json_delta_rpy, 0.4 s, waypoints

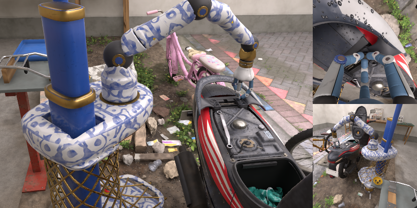R 533 -300 53, -1 0 -100, -35 -94 0, 7, tips 0 -11 145, 10 7 145, -11 5 145. Base. Camera -696 -799 705, 68 55 -49, 64 -77 3

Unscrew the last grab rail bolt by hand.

{"arm": {"position": {"x": -0.1, "y": 0.6, "z": 0.9}, "rotation": {"roll": 0.3, "pitch": -0.6, "yaw": 55.1}, "grip": 0.00, "thumb": {"thumb_x": 0.0, "thumb_y": 7.8, "thumb_z": -3.8}, "index": {"index_x": -9.9, "index_y": -10.9, "index_z": -7.0}, "middle": {"middle_x": 10.4, "middle_y": -3.7, "middle_z": -5.8}}, "base": {"forward": 0.0, "left": 0.1, "turn_left": 0.0}}
